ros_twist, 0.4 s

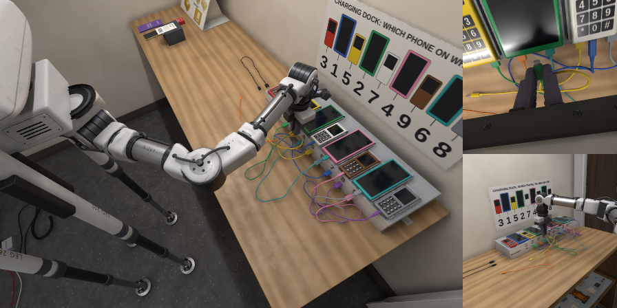R 813 -176 89, 1 0 -100, 0 -100 0, 11. Base. Camera 458 -583 737, 15 55 -82, 89 -44 -13

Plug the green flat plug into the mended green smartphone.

twist: {linear: {x: 0.003, y: 0.000, z: -0.003}, angular: {x: 0.00, y: 0.01, z: -0.01}}
gripper: {position: 0.000}
cmd_vel: {linear: {x: 0.000, y: 0.000}, angular: {z: 0.000}}
